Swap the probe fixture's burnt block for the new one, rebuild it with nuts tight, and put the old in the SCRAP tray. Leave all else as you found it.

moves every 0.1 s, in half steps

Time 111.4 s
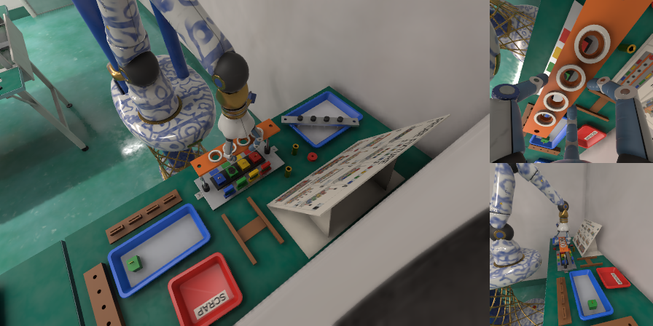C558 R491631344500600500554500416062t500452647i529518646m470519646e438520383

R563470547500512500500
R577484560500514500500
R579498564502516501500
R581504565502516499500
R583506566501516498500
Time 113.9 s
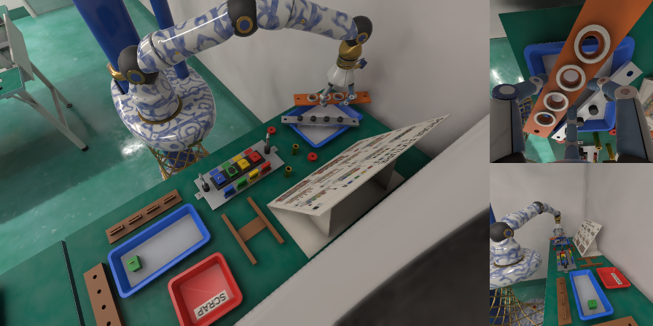C558 R576651410501600500500500400062t500452647i529518646m470518646e496572404

hold
hold
R500508500500502500500
R500520500
R499526502
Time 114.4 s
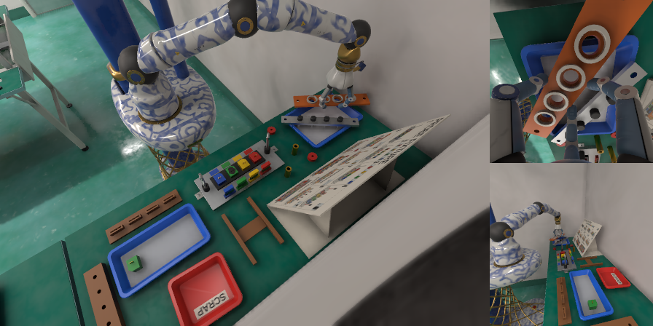C558 R576655410501600500499500400062t500452647i529518646m470518646e496572404

R499524502
R500520500
R500516500
R498512499
R500510500
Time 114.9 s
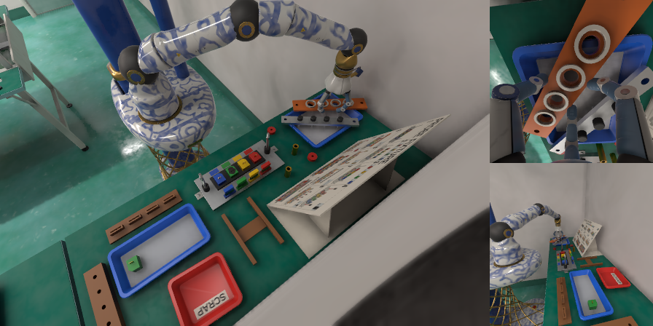C558 R576660410501600500499500400062t500452647i529518646m470518646e497575404

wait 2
Rt500517497i496493498m504494498
R500500500t500506499i500496499m501496499
Rt500499500i501500500m499500500
R500496500t500498500
R500482500t500498500i502500500m498500500
R500462500t500499500i503501500m497501500
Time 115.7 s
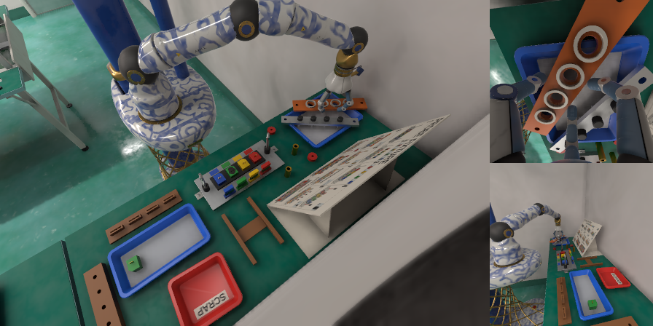C558 R576657410501600500499500400066t500449647i530519646m469519646e497574404

R498438499t500496500i507503500m493503500
R493424496t500492500i514507501m486507501
R476418483500496500500t500494500i513506501
R457420469500492500500t500499500
R438436455501488502500t500503500i505502500m496502500
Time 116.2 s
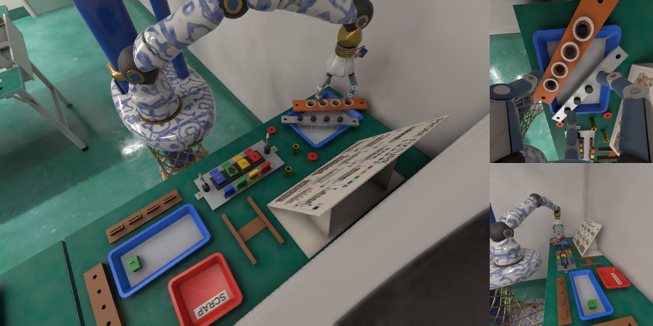C558 R569637406502600500503500400091t500443647i545526647m455526647e490559402

R426456445501486502500t500504500i502501500
R421472442499486502500
R418480439499486504500t500501500
R416488438499484504500
R414494438499484502500
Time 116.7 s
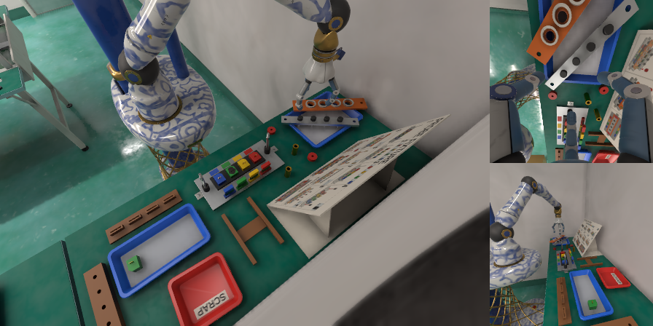C558 R547631390501600500517500401090t500446647i546527647m454527647e474538394

R416496438499484502500
R416496438499484502500
R416498438499484502500
R414498438501484502500
R416498438501486502500
